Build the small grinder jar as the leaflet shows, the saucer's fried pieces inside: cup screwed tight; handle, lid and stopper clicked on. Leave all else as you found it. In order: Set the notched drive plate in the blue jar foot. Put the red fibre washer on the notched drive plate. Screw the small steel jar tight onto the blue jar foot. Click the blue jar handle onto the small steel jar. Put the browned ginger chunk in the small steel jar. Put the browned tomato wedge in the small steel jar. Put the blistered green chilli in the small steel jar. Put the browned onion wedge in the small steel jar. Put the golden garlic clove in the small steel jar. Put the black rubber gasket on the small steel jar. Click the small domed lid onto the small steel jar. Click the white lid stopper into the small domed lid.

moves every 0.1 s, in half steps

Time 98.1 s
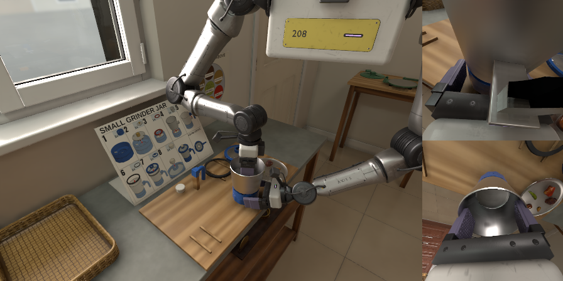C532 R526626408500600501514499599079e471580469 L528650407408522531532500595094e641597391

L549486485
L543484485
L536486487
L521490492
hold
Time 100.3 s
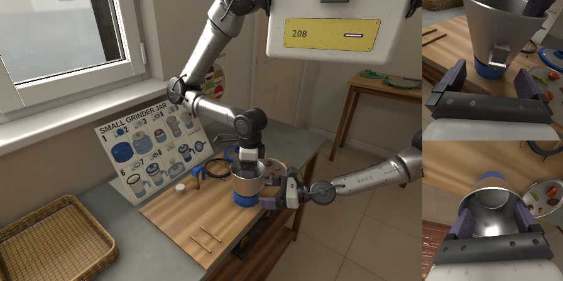C532 R526629408500600501514499599077e472581469 L539646404407522531531500595094e652594389

R500500500500500500490
hold
R500500500500500500497
hold
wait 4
R500472500 L517482493
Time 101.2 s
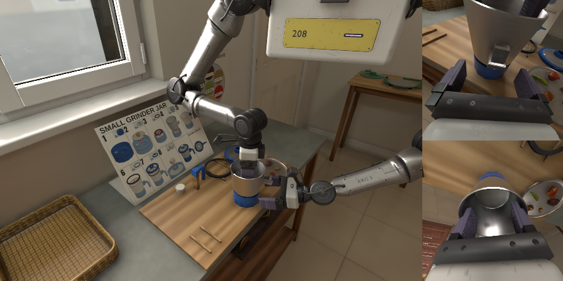C532 R526629408500600500514500599066e472581469 L539647404407522531531500595094e652594389

R497442497 L531464490499500499500
R489426479497500500500 L528448490497500492500
R477424463 L511434497495500485500
R471436455499500501500 L503436494493500481500
R472452453499500501500e478492453 L507448493492500476500e449440341
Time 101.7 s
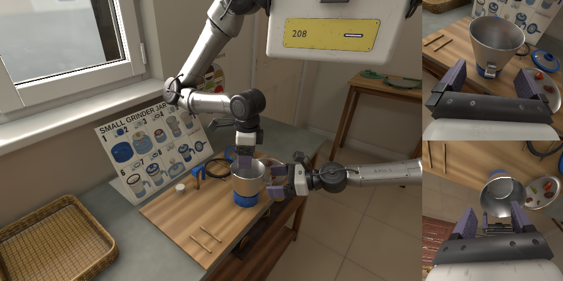C532 R522611402500600499514501599066e469580463 L544632402410532529531500595094e656586364

R474460457499500501500e465480447 L511456497492500474500e439440367
R466454451497500503500e459472438 L508452500491502468500e429438387
R459442438496500502500e453460430 L508440497490502461500e414430395
R452434427496500502500e446448422 L511438497487502458500
R451434426496500502500e448442423 L510446498487502464500
